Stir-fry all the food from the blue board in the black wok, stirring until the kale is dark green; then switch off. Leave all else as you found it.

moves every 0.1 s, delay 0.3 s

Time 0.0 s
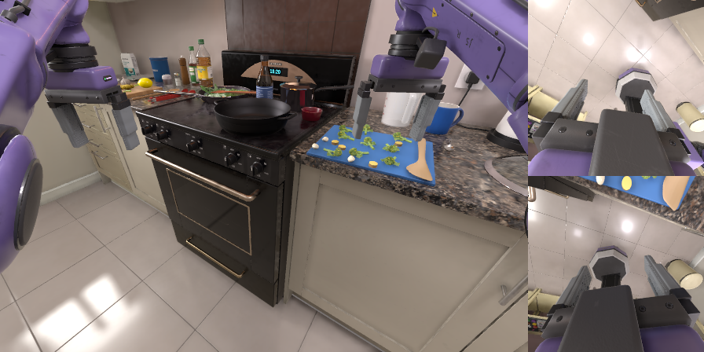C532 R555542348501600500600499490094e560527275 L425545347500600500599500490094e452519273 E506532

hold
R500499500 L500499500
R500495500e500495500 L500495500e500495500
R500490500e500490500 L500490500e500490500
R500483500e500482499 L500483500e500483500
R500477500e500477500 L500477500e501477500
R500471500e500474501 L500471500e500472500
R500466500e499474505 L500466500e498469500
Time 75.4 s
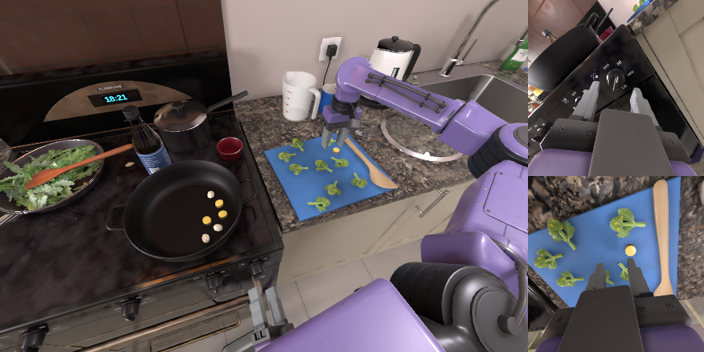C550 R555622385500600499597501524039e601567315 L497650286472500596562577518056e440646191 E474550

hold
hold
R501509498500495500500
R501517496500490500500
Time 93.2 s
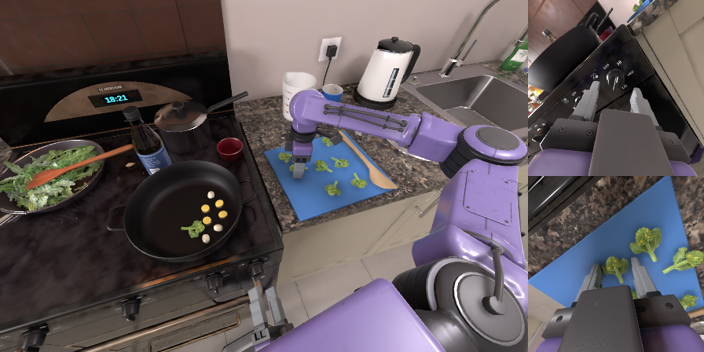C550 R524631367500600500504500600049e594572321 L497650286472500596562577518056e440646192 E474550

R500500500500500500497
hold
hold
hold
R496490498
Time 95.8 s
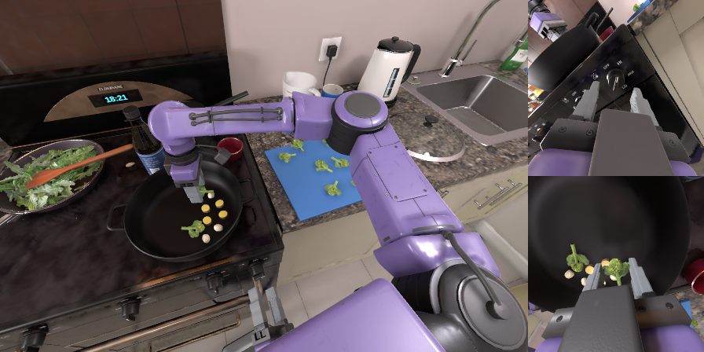C550 R453624336501600499491501600044e537564333 L497650286472500596562577518056e440646192 E474550

hold
hold
hold
hold
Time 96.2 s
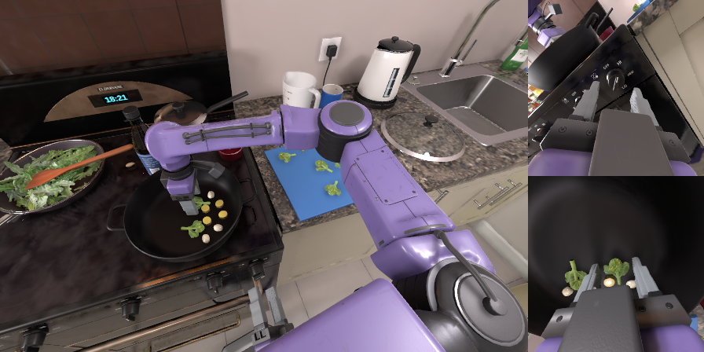C550 R451630335500600500489500599055e534567333 L497650286472500596562577518056e440646192 E474550

R502490501e502497500
R505478503500499500500e506491500
R513464509e514485501
R521455515500498500506e521482502
R532454523500497500500
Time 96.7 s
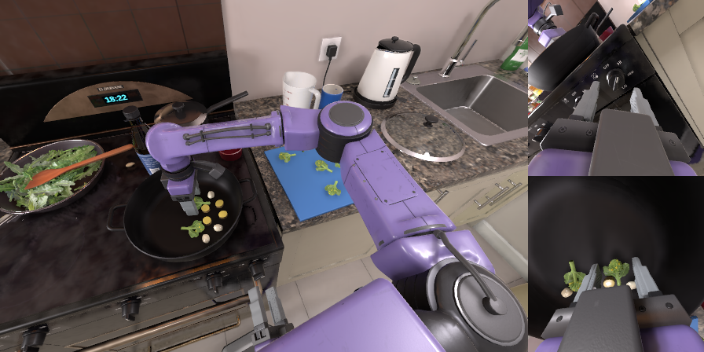C550 R451629335500600500489500599055e535567333 L497650286472500596562577518056e440646192 E474550

R541457528499497500500
R549465534499497500500
R554473537499497499500e547492500
R557481539500497499500e548499499
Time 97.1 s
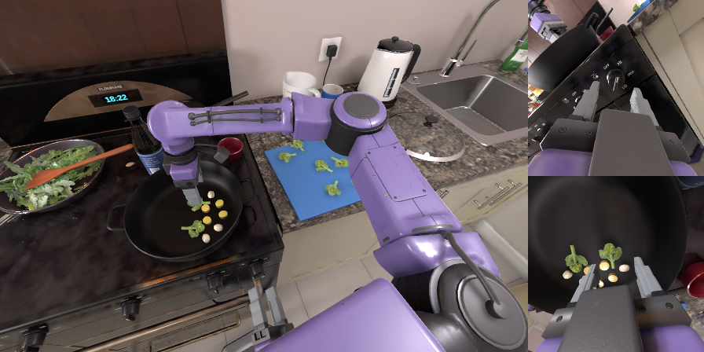C550 R457617339499600501487499599061e543561333 L497650286472500596562577518056e440646192 E474550

R558488540500496499500e547505498
R558494541e545508497
R559500541500497500500e543511496
R559506541500497500500e542512494
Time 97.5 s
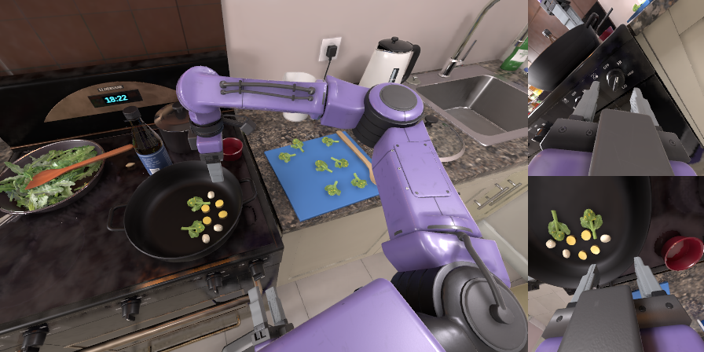C550 R472609350500600500484500599061e557560333 L497650286472500596562577518056e440646192 E474550

R559511541500497500500e539514493
R558516540500497499500e536516492
R556521539500497499500
R551526536501497499500
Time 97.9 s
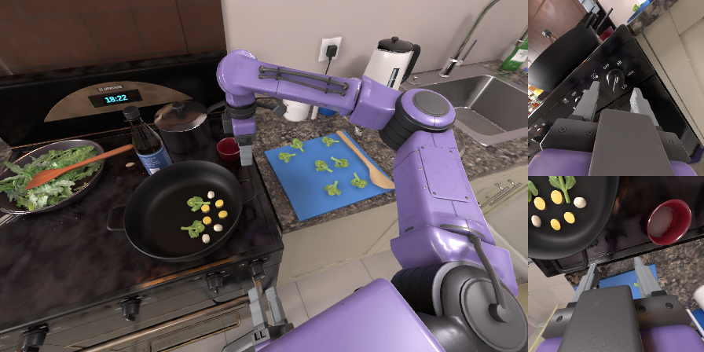C550 R490609363499600500480500598061e570563332 L497650286472500596562577518056e440646192 E474550

R545531531500497500500
R536530525501497500500
R526527518
R516519511
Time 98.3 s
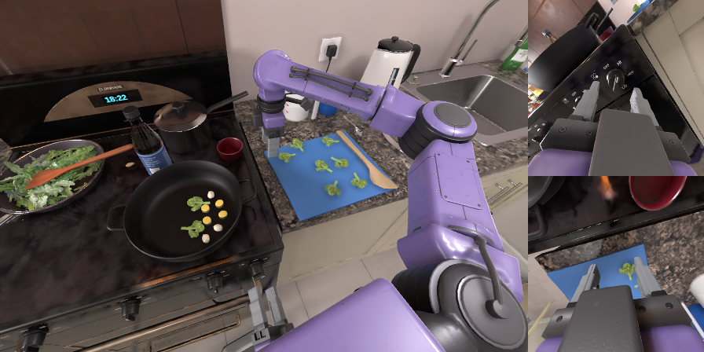C550 R506615374500600500477500597061e578568330 L497650286472500596562577518056e440646192 E474550

hold
hold
hold
hold
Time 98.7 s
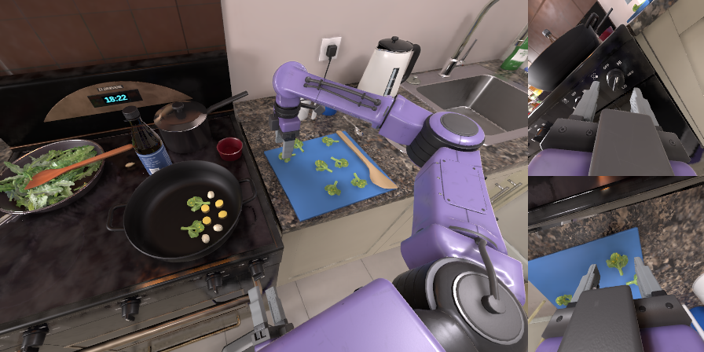C550 R514623380500600500475500597061e581571329 L497650286472500596562577518056e440646192 E474550

R500509500500496500500
R500517499500493500500
R501524499500492500500e501513501
R500523500500493500500
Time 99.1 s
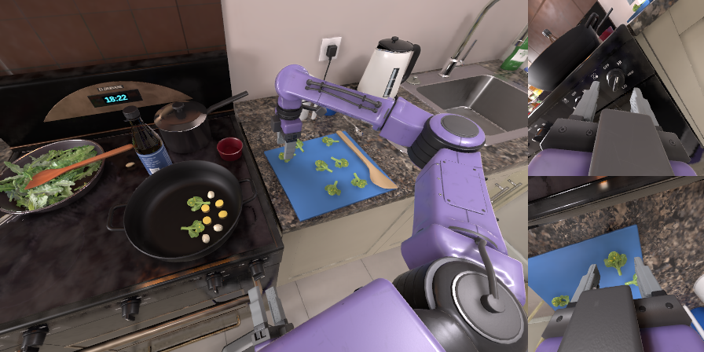C550 R515624380500600500475500597061e582571329 L497650286472500596562577518056e440646192 E474550

R500517500
hold
hold
R500501499500500500497
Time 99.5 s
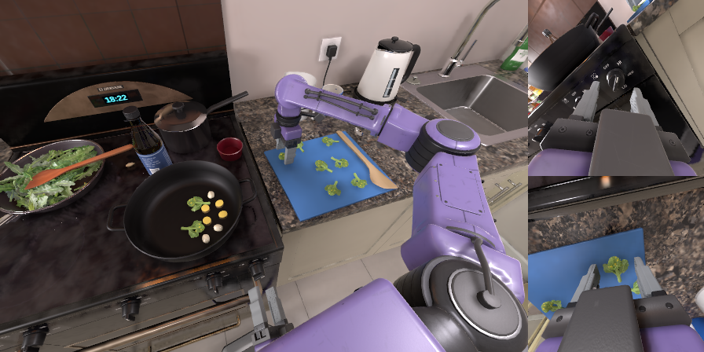C550 R515630380500600500467500595061e582575329 L497650286472500596562577518056e440646192 E474550

R500500499500500500496
R500500500500500500497
R500500500
R500500500500500500497
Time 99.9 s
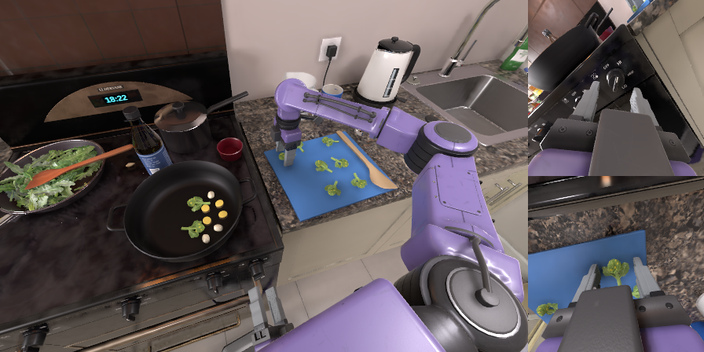C550 R515631380500600500467500594057e582575329 L497650286472500596562577518056e440646192 E474550

hold
R500500500500500500497
hold
R500500500500500500497
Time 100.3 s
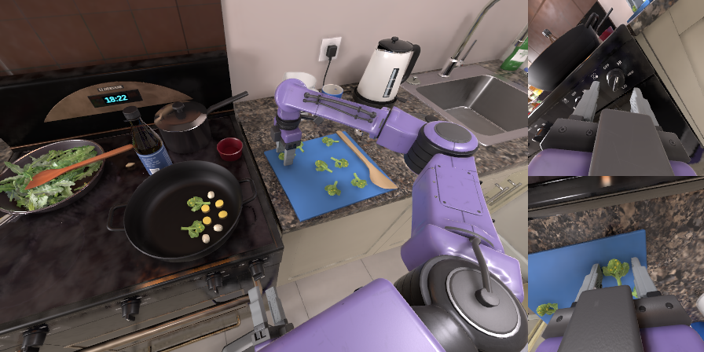C550 R515631380500600500467500594052e582575329 L497650286472500596562577518056e440646192 E474550

hold
R500500500500500500497
hold
hold
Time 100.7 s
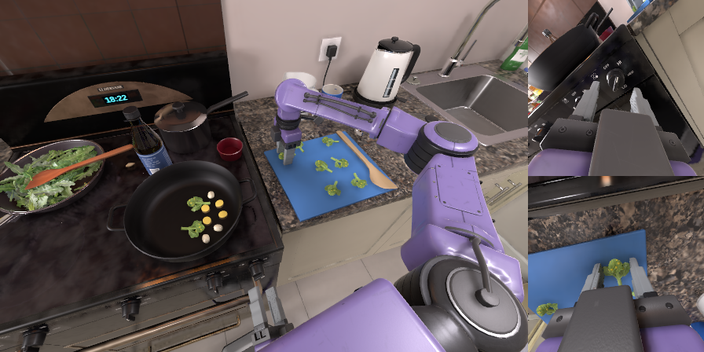C550 R515632380500600500467500594046e582575329 L497650286472500596562577518056e440646192 E474550

hold
R497490497500501500500
R493479493500503500500
R486465486500506500497
R479457478500509500508
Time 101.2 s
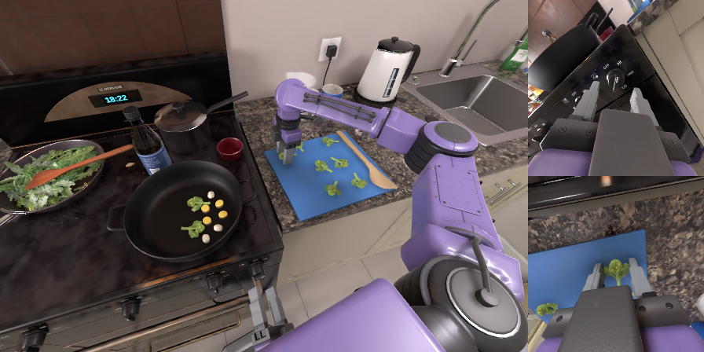C550 R515631380500600500467500594044e582575329 L497650286472500596562577518056e440646192 E474550

R472454471500510500500e490479503
R466456465499511499500e485478504
R462461461499511499500e481479505
R458466458499511499500e478478505
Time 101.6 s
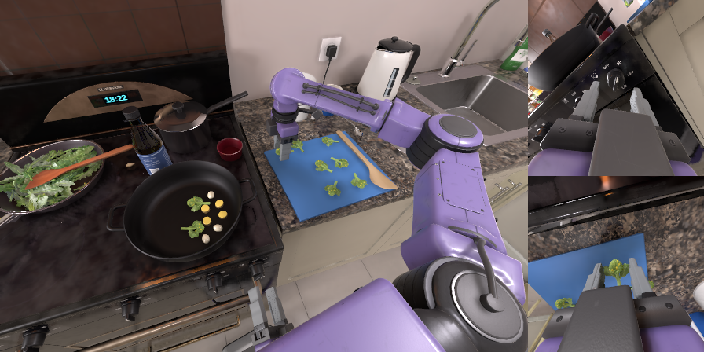C550 R510620375499600501474499597044e581570329 L497650286472500596562577518056e440646192 E474550

R456473455500511500500e476479505
R454480453500511500500e473480505
R453488451500511500500e471483505
R452495451499511500500
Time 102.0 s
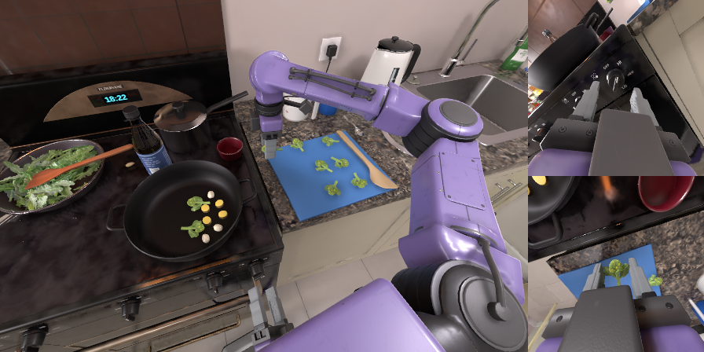C550 R498609363500600500485500599044e575563330 L497650286472500596562577518056e440646192 E474550

R452504451499511501500
R453512452499511501500
R456522454500511500500e465497504
R459530458500511500500e464505505
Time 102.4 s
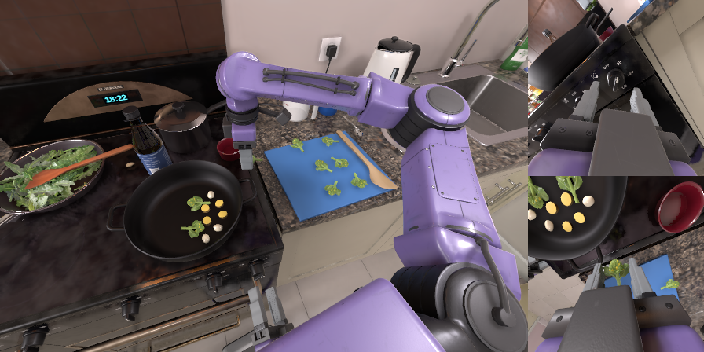C550 R484606349500600500497500600044e566558332 L497650286472500596562577518056e440646192 E474550

R466540465500511500500
R472545472500511501500
R481544481500510501500
R489537488500508501512
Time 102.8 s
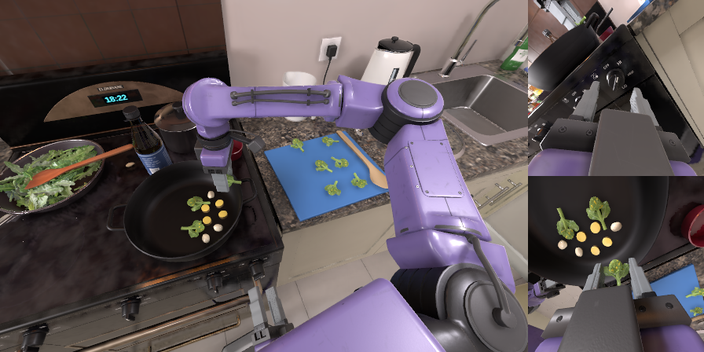C550 R471614336501600500508500600044e555558333 L497650286472500596562577518056e440646192 E474550

R495525494e494513502
R498514497
hold
hold
